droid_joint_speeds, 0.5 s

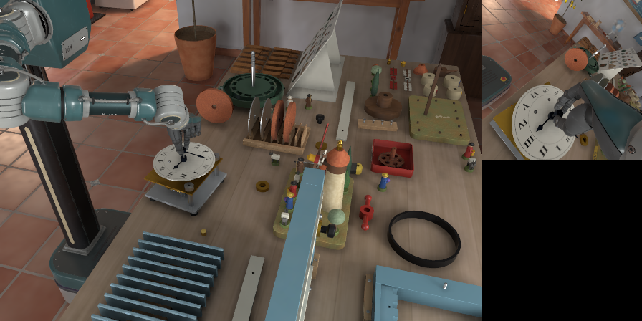R joints 92 57 -107 94 127 -60 -76, 492 -170 954, 0 0 -100, -15 99 0, 9, tips 15 34 124, 24 57 125, 6 59 125, -10 43 56, -22 42 50. Torso joints 734. Base. Camera 888 -1004 1622, -21 76 -62, 97 25 -2

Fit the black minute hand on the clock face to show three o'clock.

[-0.02, 0.00, 0.00, 0.00, -0.01, 0.02, -0.01, 1.00, 0.002, -0.002, 0.000, 0.000, 0.000, 0.000, 0.000, 0.000, 0.000, 0.000, 0.000, 0.000, 0.000, 0.000, 0.000, 0.000, 0.000, 0.000, 0.000]
